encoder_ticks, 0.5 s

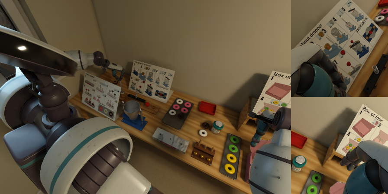R joints 21 62 16 109 62 -87 10, 581 -574 1172, 0 0 -100, 100 0 0, 119, tips 21 -14 152, 30 130 154, 6 130 155. L joints 57 79 -58 113 71 -47 13, 604 411 1022, 0 0 -100, -92 38 0, 0, tips 22 -50 152, 30 -62 153, 5 -70 155. Torso joints 554. Base. Camera -7 -417 1775, 53 47 -70, 63 -78 -4
2285,2756,2232,3293,2758,1060,2161,119,21,-14,152,30,130,154,6,130,155,2697,2952,1391,3334,2860,1513,2197,0,22,-50,152,30,-62,153,5,-70,155,554,0,0,2048

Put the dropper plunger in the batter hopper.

2283,2755,2234,3293,2758,1060,2160,119,21,-14,152,30,130,154,6,130,155,2722,2962,1415,3345,2900,1473,2178,0,23,-65,146,29,-56,150,6,-62,152,555,0,0,2048
